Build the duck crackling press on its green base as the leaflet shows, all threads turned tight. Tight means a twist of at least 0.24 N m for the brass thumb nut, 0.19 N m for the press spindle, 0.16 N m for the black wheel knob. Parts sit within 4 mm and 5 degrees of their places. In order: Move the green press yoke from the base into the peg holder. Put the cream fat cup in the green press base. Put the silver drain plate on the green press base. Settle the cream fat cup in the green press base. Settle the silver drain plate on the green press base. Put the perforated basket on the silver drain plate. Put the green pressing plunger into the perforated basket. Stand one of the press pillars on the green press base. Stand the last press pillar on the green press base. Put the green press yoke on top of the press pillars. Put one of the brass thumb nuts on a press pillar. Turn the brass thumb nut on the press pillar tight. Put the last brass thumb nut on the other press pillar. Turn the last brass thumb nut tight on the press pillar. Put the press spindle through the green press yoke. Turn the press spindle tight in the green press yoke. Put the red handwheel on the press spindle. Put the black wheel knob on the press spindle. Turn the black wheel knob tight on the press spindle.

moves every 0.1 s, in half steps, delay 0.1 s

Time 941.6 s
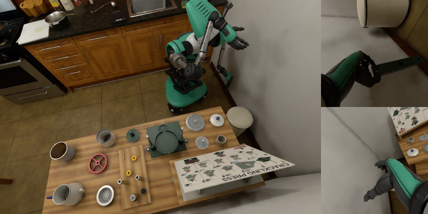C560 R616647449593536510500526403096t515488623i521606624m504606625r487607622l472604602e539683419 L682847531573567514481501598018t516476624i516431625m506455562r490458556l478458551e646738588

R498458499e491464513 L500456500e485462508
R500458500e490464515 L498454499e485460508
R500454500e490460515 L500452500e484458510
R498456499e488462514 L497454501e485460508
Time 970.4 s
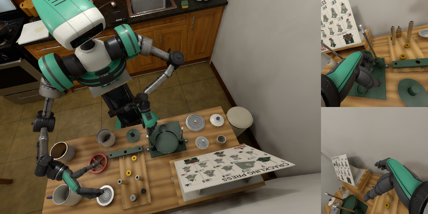C560 R421667264585542530534500406096t515488623i521606624m504606625r487607622l472604602e320677334 L465714331479595475441508580033t515487624i515420625m506457574r490460566l478461559e512666432

L624502516484442510500e508486549
L623500518484444510500e505486543
L623500518486446509500e504484536
L623502518487450507500e503484529
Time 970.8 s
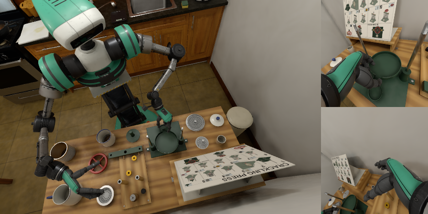C560 R421667264585542530534500406096t515488623i521606624m504606625r487607622l472604602e320677334 L491714334485589457413509548033t515487624i515420625m506457574r490460566l478461559e514663444

L623504518487454507500
L624506516489460508500
L625508515490464506500
L623512509491466504500
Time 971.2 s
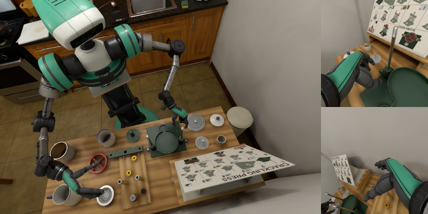C560 R421667264585542530534500406096t515488623i521606624m504606625r487607622l472604602e320677334 L518715337496584446402506517033t515487624i515420625m506457574r490460566l478461559e514660449

L623516505493470505500
L623520498494474504500e502504479
L620524490495478502500
L618528480495482502500
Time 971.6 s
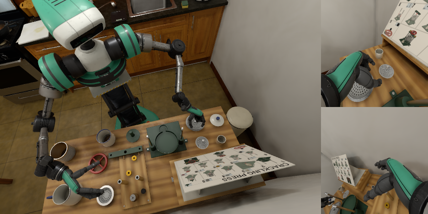C560 R421667264585542530534500406096t515488623i521606624m504606625r487607622l472604602e320677334 L544718338505581442400502495033t515487624i515420625m506457574r490460566l478461559e514660448

L618532471496484503500
L607530467497486501500
L591526468497490501500
L568522472498494499500
